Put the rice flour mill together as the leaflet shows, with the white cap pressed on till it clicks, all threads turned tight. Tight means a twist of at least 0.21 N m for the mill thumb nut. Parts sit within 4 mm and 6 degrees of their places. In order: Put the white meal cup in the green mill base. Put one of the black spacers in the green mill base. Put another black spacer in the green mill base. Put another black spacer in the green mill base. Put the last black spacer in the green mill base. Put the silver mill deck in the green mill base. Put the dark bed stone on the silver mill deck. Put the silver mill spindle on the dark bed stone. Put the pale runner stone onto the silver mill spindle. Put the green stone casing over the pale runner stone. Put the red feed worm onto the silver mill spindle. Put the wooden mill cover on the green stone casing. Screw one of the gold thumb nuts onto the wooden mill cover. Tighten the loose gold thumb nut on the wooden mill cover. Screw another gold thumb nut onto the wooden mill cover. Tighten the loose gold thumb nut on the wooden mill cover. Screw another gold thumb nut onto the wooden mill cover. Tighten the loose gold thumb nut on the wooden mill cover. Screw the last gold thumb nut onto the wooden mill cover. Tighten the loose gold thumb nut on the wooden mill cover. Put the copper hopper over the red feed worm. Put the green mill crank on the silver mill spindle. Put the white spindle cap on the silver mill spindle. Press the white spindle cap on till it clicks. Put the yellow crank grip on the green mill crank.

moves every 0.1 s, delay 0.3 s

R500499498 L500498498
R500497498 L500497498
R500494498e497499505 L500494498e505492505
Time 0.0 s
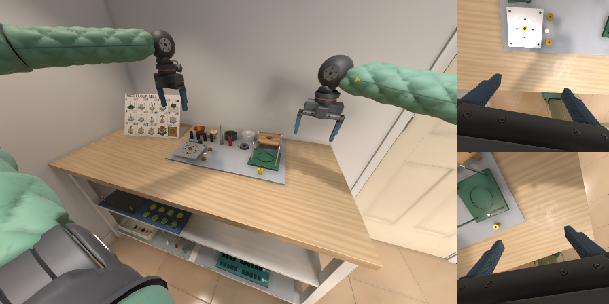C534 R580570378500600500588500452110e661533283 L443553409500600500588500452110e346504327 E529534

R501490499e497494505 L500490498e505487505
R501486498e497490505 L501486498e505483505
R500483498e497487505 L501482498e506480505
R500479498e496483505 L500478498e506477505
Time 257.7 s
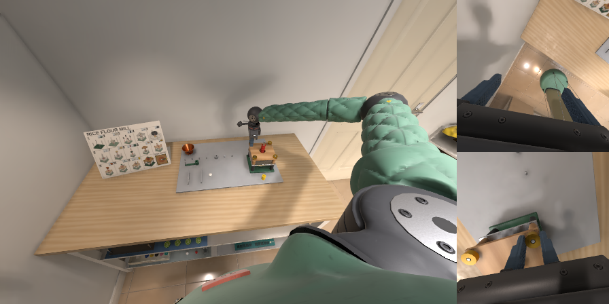C545 R537668436500600500505500600025e634567367 L318548285500600500589500545110e331500158 E474545

R501499499500500500510
hold
hold
hold
R500499499500496500500
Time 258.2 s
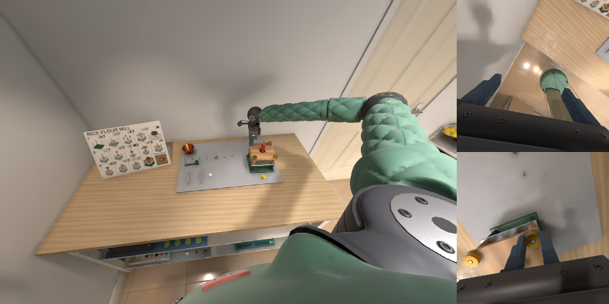C545 R537668436500600500506500600030e634567367 L318548285500600500589500545110e331500158 E474545

R500499499500478500500
R501498499500459500500
R501498499500450500500e495499504
R501499499500448500500
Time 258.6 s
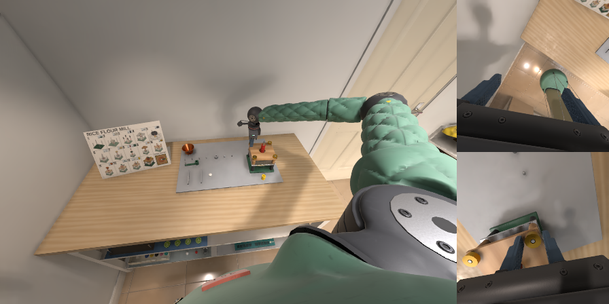C545 R537668436500600500499500600035e634567367 L318548285500600500589500545110e330500158 E474545

R500498499500448500500
R501498499500449500500e493499505
R501499499500448500500
R501499499500448500500
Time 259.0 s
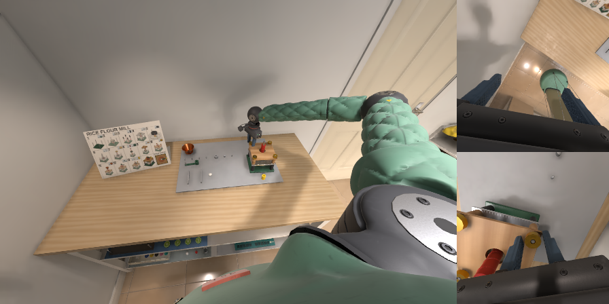C545 R537667436500600500432500573035e634566367 L318548285500600500589500545110e331500158 E474545

R501499499500448500500e493500505
R501498499500448500500
R501498499500448500500
R501500499500448500500e495499504
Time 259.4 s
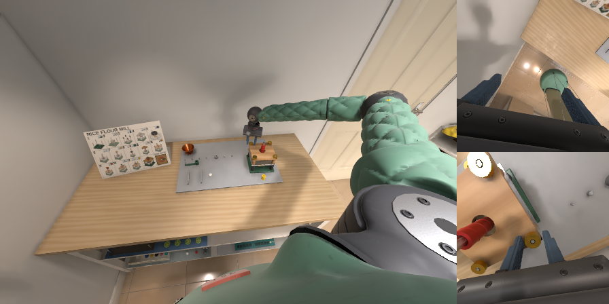C545 R537668436500600500400500503035e634565368 L318548285500600500589500545110e331500158 E474545

R501499499500448501500
R501498499500449500500
R501498499500450500500e493499505
R501499499500449500500
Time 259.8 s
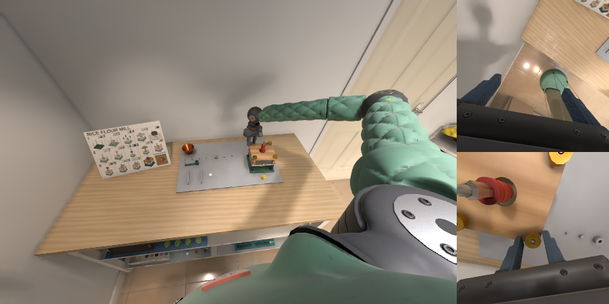C545 R537668436500600500428500431035e634564368 L318548285500600500589500545110e331500158 E474545

R501499500500448500500
R501499499500449500500
R500498499500449500500e493500505
R501499499500453500500
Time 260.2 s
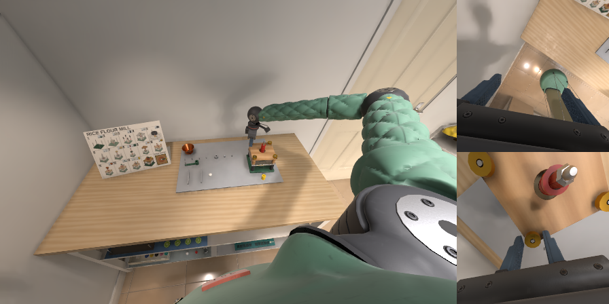C545 R537668436500600500497500400035e634564368 L318548285500600500589500545110e331500158 E474545

R501499500500470500500
R501499499500489500500
hold
R501499499500500500465
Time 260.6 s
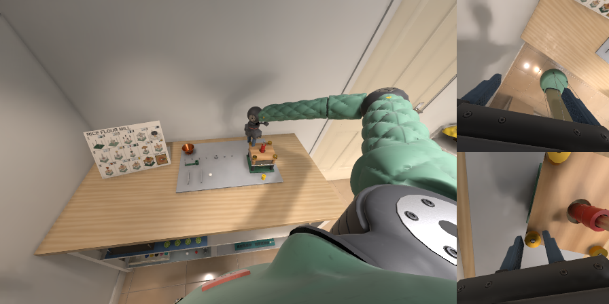C545 R537668436500600500564500423035e633564368 L318548285500600500589500545110e331500158 E474545

hold
hold
hold
R501498499500504500500
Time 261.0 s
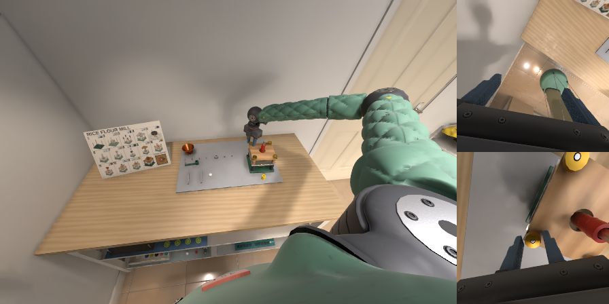C545 R537668436500600500567500426027e633564368 L318548285500600500589500545110e331500158 E474545

R501499499500523500500e493500505
R501499499500544500500
R501499499500554500500
R501499499500554500500e494504504
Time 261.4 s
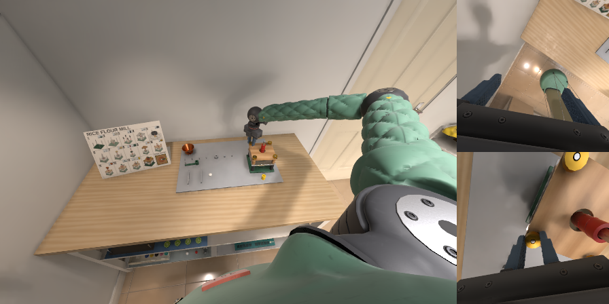C545 R537668436500600500562500421025e633563368 L318548285500600500589500545110e331500158 E474545

R501499499500554500500
R500499499500556500500
R500498499500556500500e494502504
R500498499500555500500
